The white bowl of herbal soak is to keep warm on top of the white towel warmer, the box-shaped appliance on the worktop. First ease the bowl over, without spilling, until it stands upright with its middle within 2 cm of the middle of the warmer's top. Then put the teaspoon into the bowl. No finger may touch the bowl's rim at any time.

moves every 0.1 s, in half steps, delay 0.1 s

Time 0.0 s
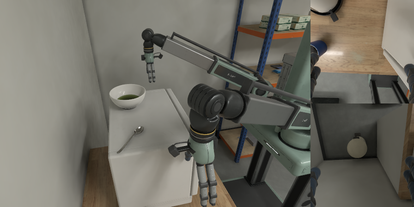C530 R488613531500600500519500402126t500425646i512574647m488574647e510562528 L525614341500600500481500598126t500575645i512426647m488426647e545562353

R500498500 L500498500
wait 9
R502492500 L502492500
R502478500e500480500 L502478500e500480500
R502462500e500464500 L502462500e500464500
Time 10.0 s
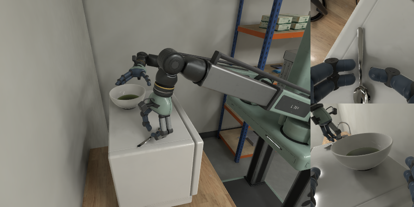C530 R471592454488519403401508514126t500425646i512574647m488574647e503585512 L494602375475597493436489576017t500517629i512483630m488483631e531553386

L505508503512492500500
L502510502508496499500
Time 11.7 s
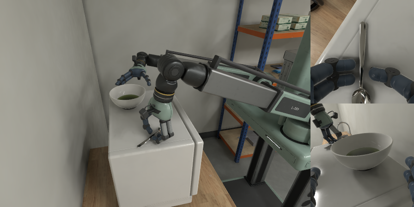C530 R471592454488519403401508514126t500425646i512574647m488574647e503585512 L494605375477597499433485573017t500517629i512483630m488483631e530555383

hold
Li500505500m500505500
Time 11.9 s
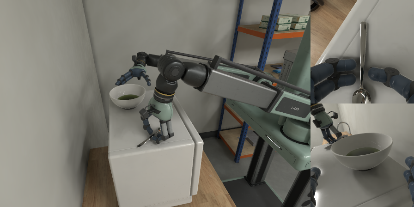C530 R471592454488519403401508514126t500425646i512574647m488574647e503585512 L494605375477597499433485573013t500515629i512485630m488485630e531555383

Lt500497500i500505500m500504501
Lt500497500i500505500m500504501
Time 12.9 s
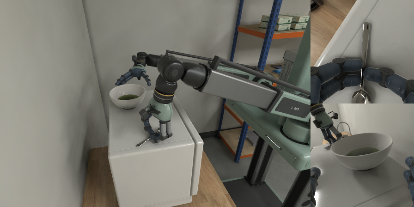C530 R471592454488519403401508514126t500425646i512574647m488574647e503585512 L494605375477597499433485573001t500510628i512492630m488492630e530556383

L504472501497500509500
L509464503498500512500
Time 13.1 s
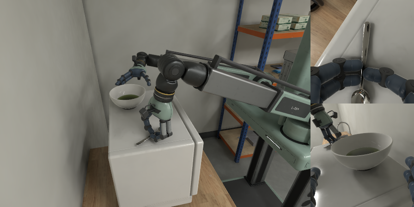C530 R471592454488519403401508514126t500425646i512574647m488574647e503585512 L494604375476597499433484573000t500509628i512492630m488492630e531555383

L510458502496500515500m500506497
L510456502497500517500
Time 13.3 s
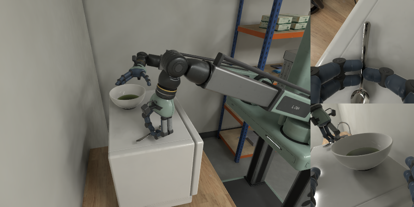C530 R471592454488519403401508514126t500425646i512574647m488574647e503585512 L495601376472596498434482573000t500509628i512492630m488492630e533553383

L509460503496500515500
L508468501496500511500
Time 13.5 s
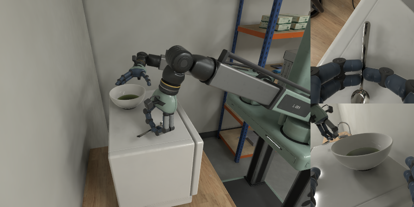C530 R471592454488519403401508514126t500425646i512574647m488574647e503585512 L495598376468595497435480573000t500509628i512492630m488492630e536551384

L504478501497500507500
hold
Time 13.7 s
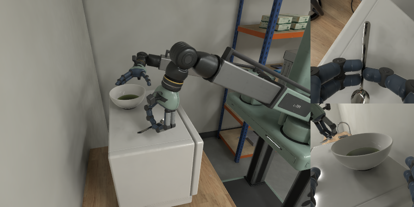C530 R471592454488519403401508514126t500425646i512574647m488574647e503585512 L496595376465593496436479573000t500509628i512492630m488492630e538549385

hold
L502498500
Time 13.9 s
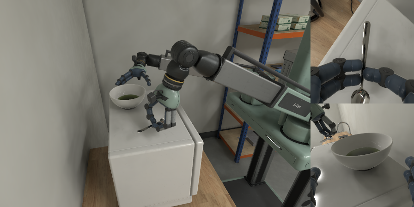C530 R471592454488519403401508514126t500425646i512574647m488574647e503585512 L496594376464593495436479574000t500509628i512492630m488492630e539549385

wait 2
R499502496
R498508488 L500496500500500502500
R496518476 L500492500t500496499m500506496
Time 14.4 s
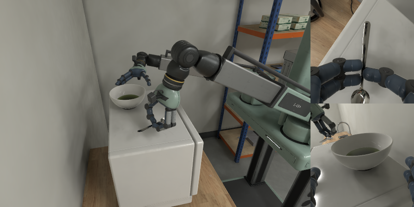C530 R471592454488519403401508514126t500425646i512574647m488574647e503585512 L496594376464593495436479574000t500509628i512492630m488492630e539549385

R494524464 L500488500499500504500
R493526455 L500484500499500504500
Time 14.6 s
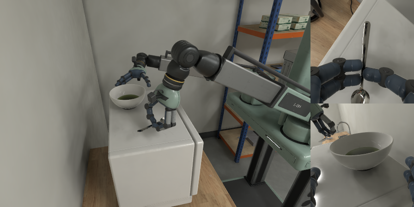C530 R471593452488519403401508514126t500425646i512574647m488574647e503587511 L496594376463593495436478574000t500509628i512492630m488492630e539549385

R490524451 L500480500497500507500
R492518451 L500476500497500507500
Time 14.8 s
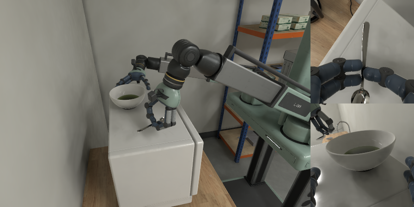C530 R470596448488519403401508514126t500425646i512574647m488574647e502589508 L496593376462593495436478574000t500510629i512492630m488492630e540548385

R494508450 L500472500497500509500
R495502454 L498470502496500511500
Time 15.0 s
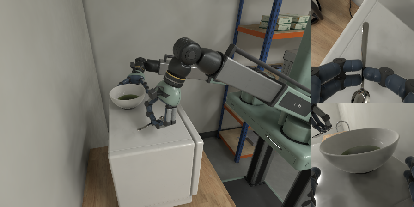C530 R470598444488519403401508514126t500425646i512574647m488574647e501590504 L496591376461592494436477574000t500510629i512492630m488493630e541547386

R495498458t500504500i500496500m500496500 L498468502496500511500
R497498468t500512500i500488500m500488500 L497468507494500511500
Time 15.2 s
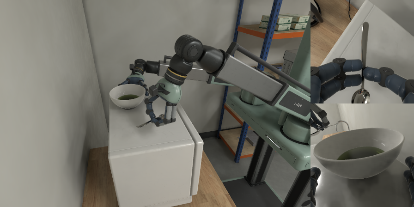C530 R469598440488519403401508514126t500425646i512574647m488574647e501591501 L495589376458591493437476574000t500510629i512492630m488493630e542546386

R499498480 L497468509493500509500
Rt500510499i500489499m500489499 L496470515493500509500
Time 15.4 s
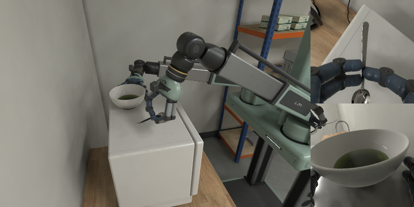C530 R469598437488519403401508514121t500430646i512568647m488568647e501591498 L495587376455589492438476574000t500510630i512492630m488493630e543544387

Rt500499501i500499501m500503500 L497472517493500507500
Rt500501502i500497502m500503501 L495474521493500507500
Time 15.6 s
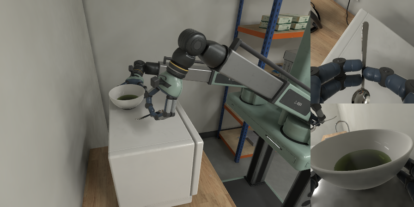C530 R469598436488519403401508514113t500433645i512566646m488561647e501591497 L495584377453588490439476575000t500510630i512492630m488493630e544543389

L494478523493500505500t500494497i500505498
Rt500507501i500494501m500496500 L492480530493500505500
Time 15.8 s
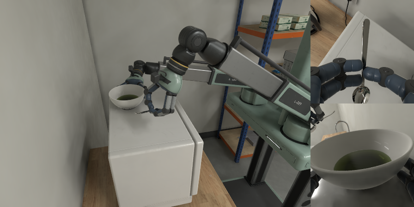C530 R469598436488519403401508514117t500431646i512567646m488564647e500591497 L494582379451587488439476575000t500509629i512494629m488494629e545542391

L493482531492500503500t500496497i500502500m500503498
R502498498i500494501 L493484533490500504500t500497498i500501501m500503499
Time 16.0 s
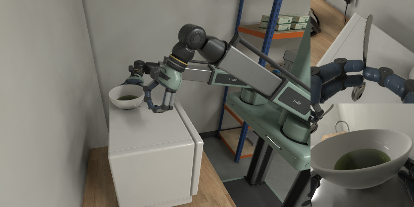C530 R469598436488519403401508514115t500432646i512566647m488563648e501591497 L493580381450586487439477576000t500509630i512494629m488494629e544541394

R505498495t500504501i500493501 L491486536490500504500
R511498492t500504501 L491486536490500502500m500502499
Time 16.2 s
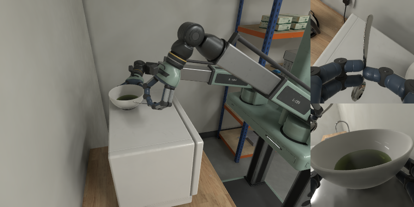C530 R469598436488519403401508514112t500434646i512567646m488560647e501591497 L493579383449585484440478577000t500509630i512494629m488494629e544540397

R516496487 L492486538492500501500t500498498i500501500
R523496480 L491488536492500501500
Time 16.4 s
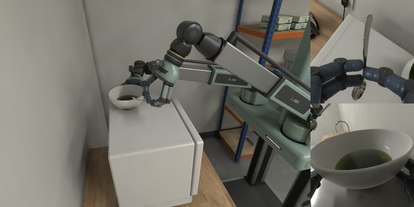C530 R469598435488519403401508514112t500434646i512567646m488560647e501591497 L492578386449584482440480577000t500509630i512494630m488494629e544540401

R529496475 L492488538492500501500
R532498473 L491490536492500499500
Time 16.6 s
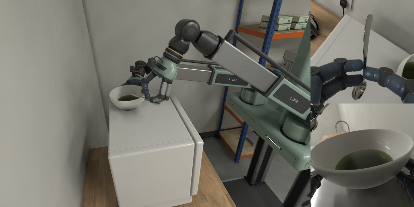C530 R470598434488519403401508514112t500434646i512567646m488560647e503591495 L491577389449583480440481578000t500510630i512494630m488494629e543539405

R532498473 L492490538492500499500
R532498473 L492492538491500497500
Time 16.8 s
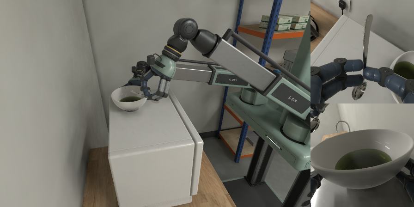C530 R473598432488519403401508514112t500434646i512567646m488560647e505591494 L490576392449583478440483578000t500510630i512494630m488494629e542539408

R532496473 L492494538491500497500
R532496473 L492494538491500497500
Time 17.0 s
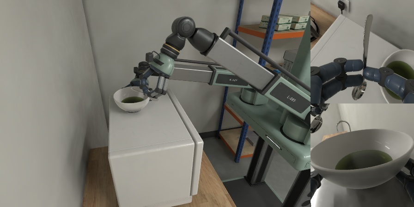C530 R476598430488519403401508514112t500434646i512567646m488560647e508591492 L489576396449583476440486578000t500510630i512494630m488494629e541539412

R532496473 L492494538491500497500
R532498473 L491494536491500495500
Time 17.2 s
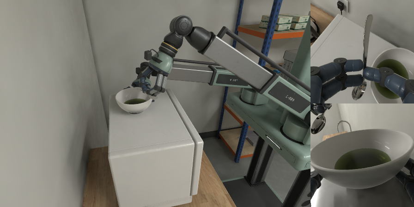C530 R478598428488519403401508514112t500434646i512567646m488560647e510591490 L488576399450582474439488579000t500510630i512494630m488494629e540538416

R532498473 L491496536493500495500
R529498475 L491496534493500497500t500497498m500501500
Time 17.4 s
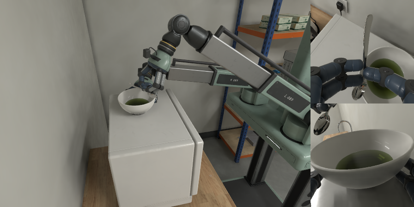C530 R481598425488519403401508514112t500434646i512567646m488560647e513591488 L487575402451582472439491579000t500510630i512494630m488494629e539538420

R525496478 L493496531493500497500
R520496483i500491502 L494496527
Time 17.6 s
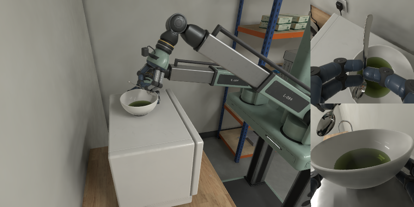C530 R483598423488519403401508514112t500434646i512567646m488560647e515591486 L486575404452582470439493579000t500510630i512494630m488494629e537538423

R514498488t500503500i500493501 L495496523495500497500
Rt500501500i500497501 L497496519
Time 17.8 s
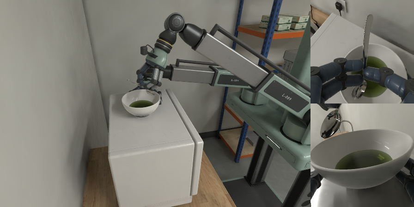C530 R485598422488519403401508514112t500434646i512567646m488560647e517591485 L486575407453582469439495579000t500510630i512494630m488494630e536538426

Rt500499500i500501500m500501500 L498496514496500499500
Rt500497500i500503500m500503500 L500496510
